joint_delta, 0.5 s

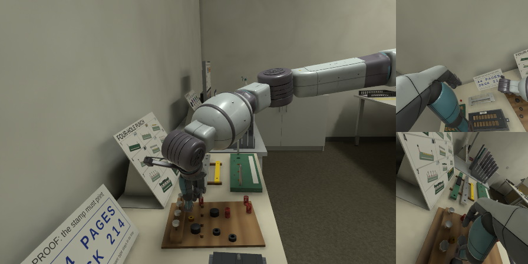R joints 109 16 -101 60 75 -109 155, 844 -148 58, 1 0 -100, -36 -93 0, 13, tips 24 35 133, 26 82 135, 9 54 93. L joints 136 41 -72 100 76 -103 61, 725 148 590, 0 0 -100, -99 -12 0, 119, tips 22 14 152, 30 -130 154, 6 -130 154. Torso joints 451. Camera 868 541 479, -7 -96 -26, -100 8 -4

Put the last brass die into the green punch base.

R480482499462490513484500t500500500i500500500m500500500
